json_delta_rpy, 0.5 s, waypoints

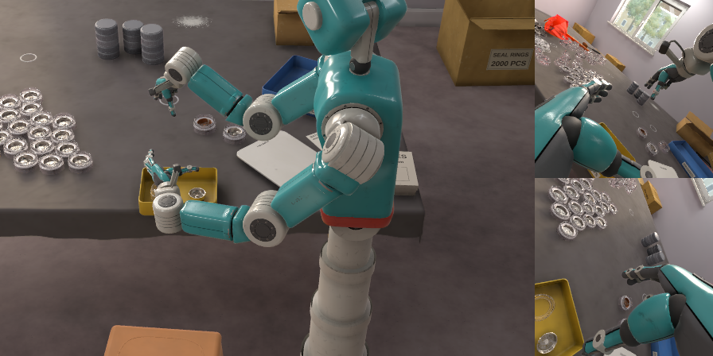R 430 -272 282, 0 0 -100, 58 -81 0, 63, tips 10 -8 81, 16 69 82, 4 70 83, -6 27 44, -14 25 40. L 374 -73 285, -42 -91 0, -91 42 3, 63, tips 10 24 69, 14 -87 70, 3 -88 71, -8 -88 68, -20 -83 54. Camera 132 1244 1311, 3 -78 -63, -100 -7 4

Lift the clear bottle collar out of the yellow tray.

{"right": {"position": {"x": -0.6, "y": 0.2, "z": -127.7}, "thumb": {"thumb_x": -0.1, "thumb_y": 0.1, "thumb_z": 0.1}, "index": {"index_x": -0.5, "index_y": 0.0, "index_z": 0.0}, "middle": {"middle_x": -0.7, "middle_y": 0.0, "middle_z": 0.0}, "ring": {"ring_x": -0.5, "ring_y": -0.2, "ring_z": -0.2}, "little": {"little_x": 0.1, "little_y": -0.2, "little_z": 0.6}}, "left": {"position": {"x": -1.0, "y": 0.3, "z": -127.4}, "rotation": {"roll": -0.3, "pitch": 0.4, "yaw": 0.0}, "thumb": {"thumb_x": 0.0, "thumb_y": 0.1, "thumb_z": -0.1}, "index": {"index_x": 0.0, "index_y": -0.3, "index_z": 0.0}, "middle": {"middle_x": 0.1, "middle_y": 0.6, "middle_z": -0.3}, "little": {"little_x": 0.2, "little_y": -0.5, "little_z": -1.0}}}
